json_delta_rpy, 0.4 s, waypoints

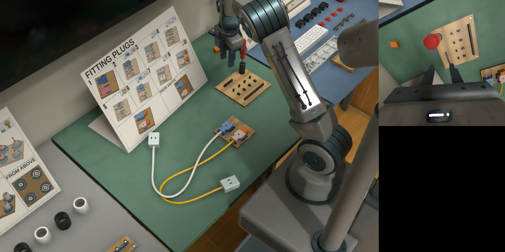R 540 -198 866, 0 0 -100, -95 32 0, 38. Base. Camera -182 783 1932, 44 -48 -76, -75 -66 -2

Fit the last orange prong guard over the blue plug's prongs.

{"arm": {"position": {"x": 112.1, "y": -104.8, "z": -17.2}, "rotation": {"roll": -0.1, "pitch": 0.2, "yaw": -2.3}}}
